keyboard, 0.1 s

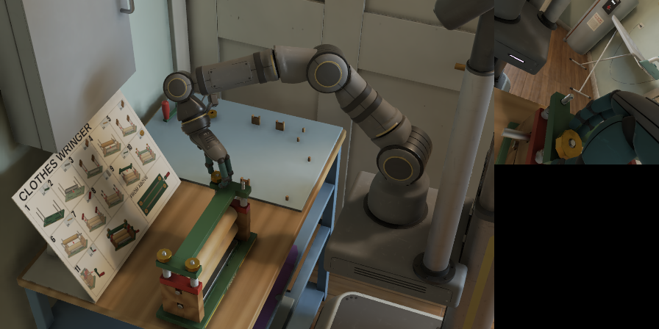R -74 1060 1202, 1 100 -1, 61 -1 -79, 39, tips 13 14 105, 18 65 105, 3 65 106. Base. Camera 1249, -1 65 76, 100 1 0

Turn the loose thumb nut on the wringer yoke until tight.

> x5 thumb 0 3 0 index 0 -3 0 middle 1 -4 0
